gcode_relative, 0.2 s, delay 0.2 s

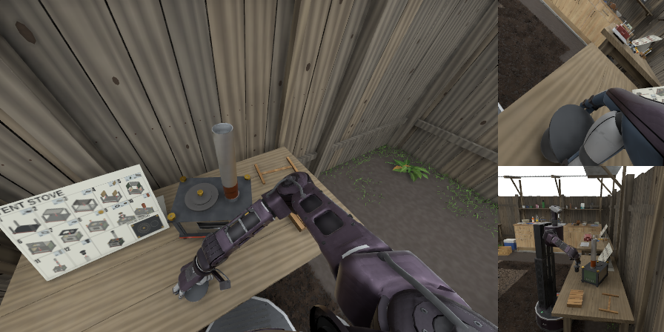R 256 131 790, 0 1 -100, -24 97 1, 81, tips 12 -10 103, 20 89 104, 6 90 106, -8 34 55, -18 33 50. Base. Head -11 46. Camera 130 -17 1435, 68 -14 -72, -20 -98 0

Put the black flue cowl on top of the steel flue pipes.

G91 G1 X0.0 Y0.0 Z0.0 A0.0 B0.0 C0.0 S72.3
M100 (index) -0.1 -2.6 0.5
